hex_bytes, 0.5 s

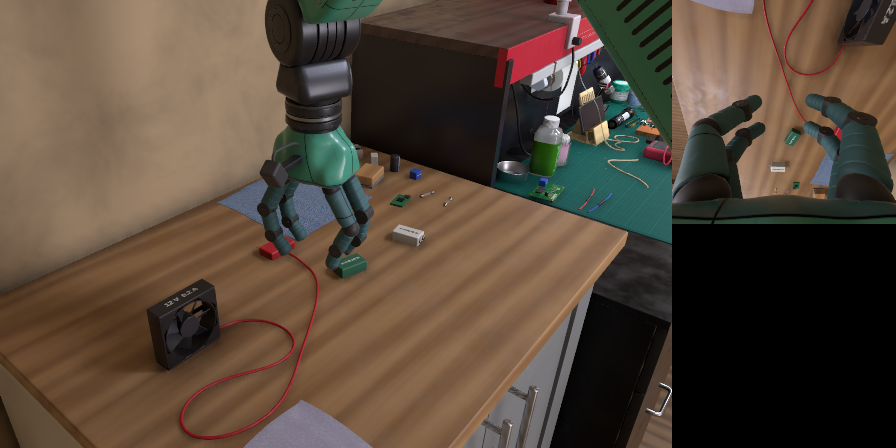R -22 374 599, 0 100 -1, -89 0 46, 48, tips 18 -32 147, 18 32 146, -18 32 146, -18 -32 146. Camera 499, 0 50 87, 100 -1 0

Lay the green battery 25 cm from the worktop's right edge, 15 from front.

3608C69D68077FEC399D2800800800800800800800800800800800800
